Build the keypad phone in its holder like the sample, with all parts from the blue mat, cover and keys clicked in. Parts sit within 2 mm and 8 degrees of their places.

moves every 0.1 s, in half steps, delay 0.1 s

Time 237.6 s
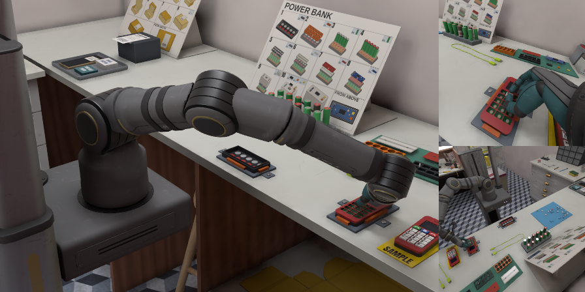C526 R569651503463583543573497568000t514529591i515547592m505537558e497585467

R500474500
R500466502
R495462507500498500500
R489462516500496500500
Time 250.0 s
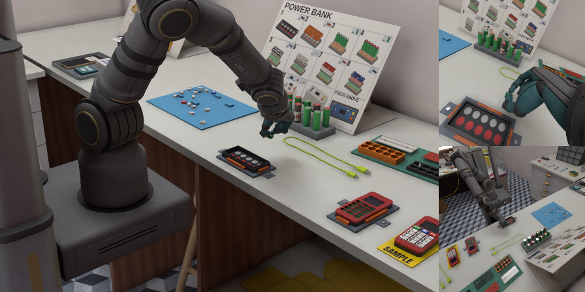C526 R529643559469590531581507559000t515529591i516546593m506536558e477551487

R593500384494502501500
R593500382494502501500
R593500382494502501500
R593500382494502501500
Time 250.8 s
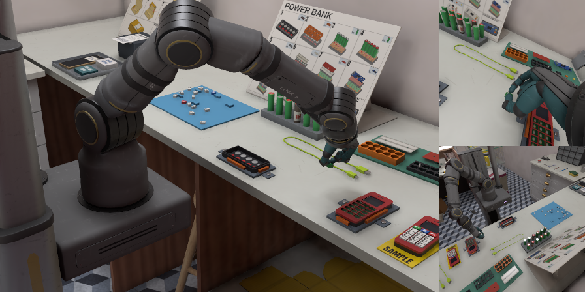C526 R558643523469591527581511557000t515529591i516546593m506536558e485560478

R567520414496502501500
R552530434
R534538457
R518540477498500500500
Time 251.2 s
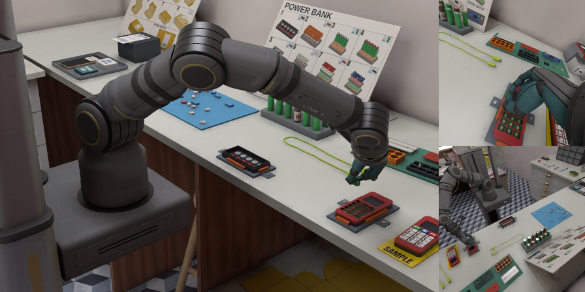C526 R568646510468591525582513556000t515529591i516546593m506536558e491568475

R508538489
R502530498
hold
hold
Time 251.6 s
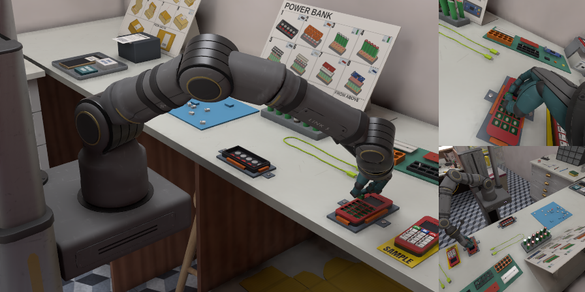C526 R569652508468591525582513556000t515529591i516546593m506536558e494572473

hold
hold
R500500500
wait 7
R500500502
hold
hold
hold
R500502502500496500500
R502506502500492500500
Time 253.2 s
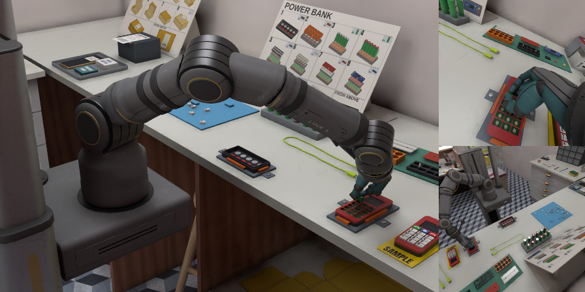C526 R569652508468591525582513556000t515529591i516546593m506536558e494573473

R502508502500492500500
R502508500500494500500
hold
R500502500
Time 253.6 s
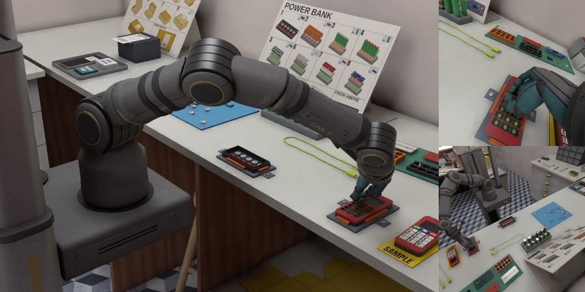C526 R569653508467591524580513559000t515529591i516546593m506536558e495574473

R500502502
R499500504
R501500506504500503500
R501500504509500506500
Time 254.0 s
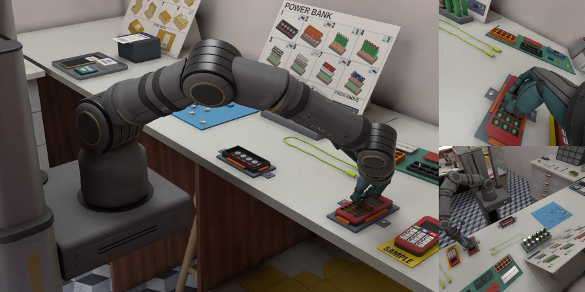C526 R569654508467591523579513559000t515529591i516546593m506536558e495575473

R502502502519500505500
R500502500528502503500
R500502498533502499500
R501502496533502495500
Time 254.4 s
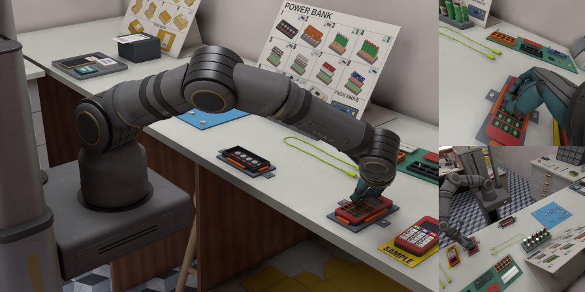C526 R569654508465589530579511560000t515529591i516546592m506536558e496577471

R501502496525500496500
R500504498516500499500
hold
R500502500
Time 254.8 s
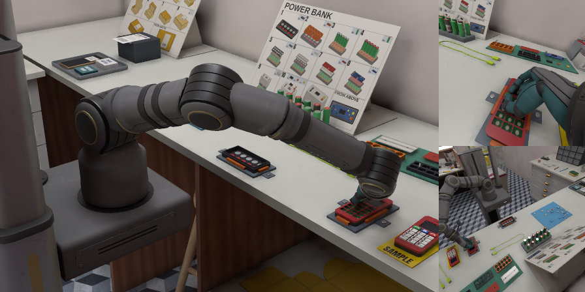C526 R569654508467584543580500561000t515529591i516546592m506536558e495582466

hold
hold
hold
Rt500502499i500499499
Rt500499500i500499500
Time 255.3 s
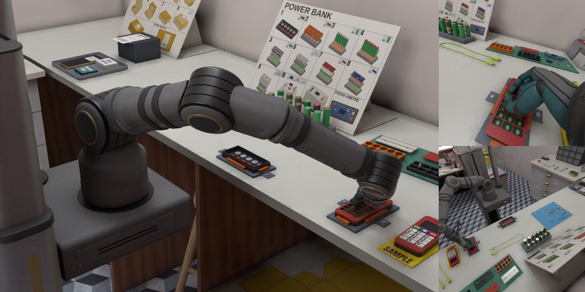C526 R569654508466583545580500560000t515529591i516546592m506536558e495583466

Ri500501500
Rt500498500i500502500
Rt500497500i500506500m500500501
Rt500499499i499505499m500500502
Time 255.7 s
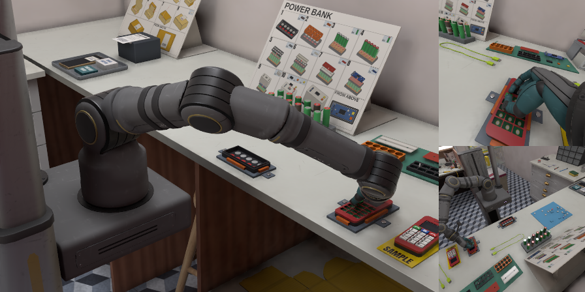C526 R569654508466583545580500560001t515528592i516547592m506536558e495583466

Rt500500499m500500503
Rt500501499m500500503
hold
hold
R500496502495502495500m500500501
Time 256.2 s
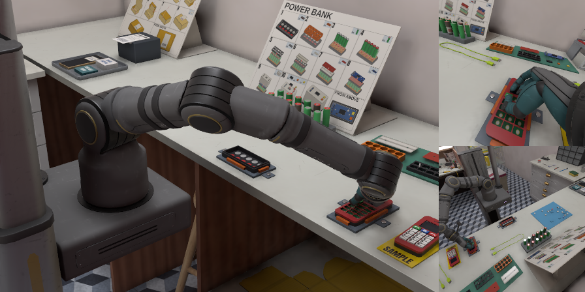C526 R569654508466583545580500560005t515527590i515552591m506536561e495583466

R498496502486504489500
R498494502476506484500
R498496502471506481500
R498496502469506479500
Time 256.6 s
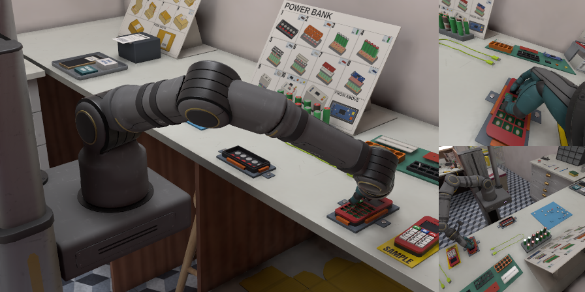C526 R569654508470586541581500559004t515527590i515552591m506536562e494580466

R497496504469506479500
R497496504473506481500
hold
hold
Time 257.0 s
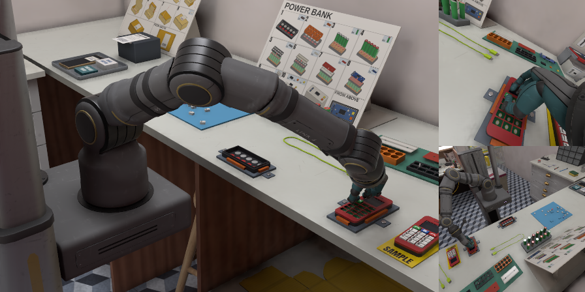C526 R569654508482595527583500556004t515527590i515552591m506536562e490572469

hold
Rt500505500i501495500
R500500500
Ri500495500
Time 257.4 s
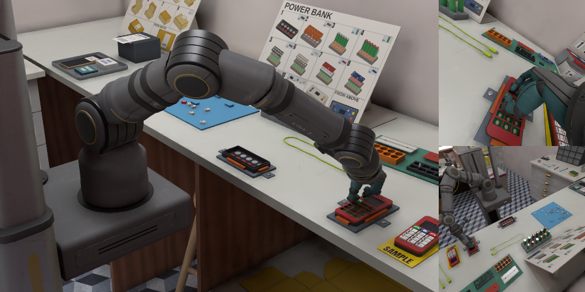C526 R569654508484596523583500556003t515528590i515551592m506536562e490570470

Rt500503500i500495500
Ri500495500
Rt500503500
Rt499504500
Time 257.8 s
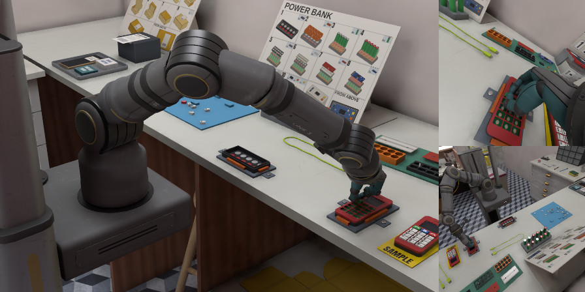C526 R569654508484596523583500556000t515533590i516544592m506536562e490570470

R500502500
R500506500t500502499i501496498m500500499
R500510500m500500498
R502514502m500500497
